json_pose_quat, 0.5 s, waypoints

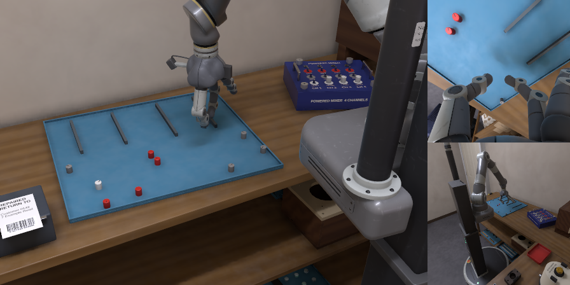R 496 244 904, 4 -3 -100, 77 -63 5, 25, tips 0 -25 176, 30 123 159, 0 23 178, -30 125 157. Base. Camera -567 599 1549, 79 -28 -55, -33 -94 0
{"arm": {"position": [0.496, 0.244, 0.904], "rotation": [0.023, 0.903, 0.428, 0.010], "gripper": 0.025, "thumb": [0.000, -0.025, 0.176], "index": [0.030, 0.123, 0.159], "middle": [0.000, 0.023, 0.178], "ring": [-0.030, 0.125, 0.157]}, "base": [0.000, 0.000, 0.000]}

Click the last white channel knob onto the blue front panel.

{"arm": {"position": [0.440, 0.438, 0.891], "rotation": [0.020, 0.904, 0.427, 0.011], "index": [0.030, 0.125, 0.157]}}
